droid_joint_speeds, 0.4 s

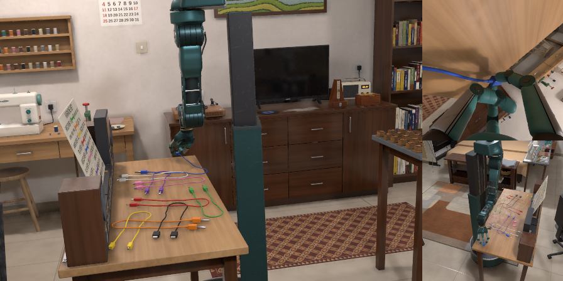R joints 78 8 89 -1 -97 -28, 222 -428 30, 39 -47 -79, 51 -60 61, 23, tips 0 30 105, 13 7 149, -13 7 150. Torso joints 767. Base. Camera -52 1838 628, 5 -97 -23, -100 -4 -5

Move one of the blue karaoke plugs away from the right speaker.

[0.00, 0.01, -0.14, 0.00, 0.13, 0.00, 0.95, 0.000, 0.000, 0.000, 0.000, 0.000, 0.000, 0.000, 0.000, 0.000, 0.000, 0.000, 0.000, 0.000]
